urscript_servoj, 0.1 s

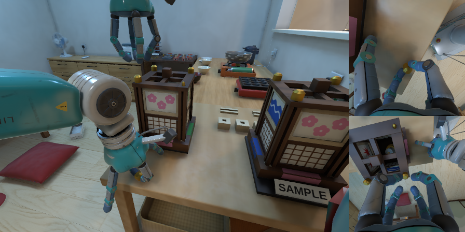R joints 102 60 -98 97 109 -75 -18, 482 -240 255, 0 0 -100, 34 94 0, 27, tips 0 -20 123, 20 0 124, 0 20 123, -20 0 123. L joints 73 -6 -84 59 -109 64 -86, 382 -157 16, 4 -20 -98, -98 -21 0, 11, tips 0 12 122, 76 0 122, 0 -12 123, -85 0 118. Torso joints 474. Base. Head -41 30. Camera 145 -59 313, 66 -57 -50, -65 -76 0
servoj([1.7870, 1.0522, -1.7150, 1.6971, 1.8971, -1.3085, -0.3080]) # right
rq_move(201) # right
set_thumb([0.000, -0.020, 0.123]) # right
set_index([0.020, 0.000, 0.124]) # right
set_middle([0.000, 0.020, 0.123]) # right
set_ring([-0.020, 0.000, 0.123]) # right
servoj([1.2794, -0.1111, -1.4616, 1.0370, -1.9002, 1.1197, -1.5036]) # left
rq_move(232) # left
set_thumb([0.000, 0.012, 0.122]) # left
set_index([0.076, 0.000, 0.122]) # left
set_middle([0.000, -0.012, 0.123]) # left
set_ring([-0.085, 0.000, 0.118]) # left
set_torso([0.474])
set_base([0.000, 0.000, 0.0000])
set_head([-0.7109, 0.5221])

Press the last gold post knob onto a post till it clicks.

set_index([0.019, 0.000, 0.123]) # right
servoj([1.2774, -0.1130, -1.4626, 1.0305, -1.9006, 1.1163, -1.5083]) # left
rq_move(255) # left
set_thumb([0.000, 0.000, 0.115]) # left
set_middle([0.000, 0.006, 0.112]) # left
set_ring([-0.086, 0.000, 0.117]) # left
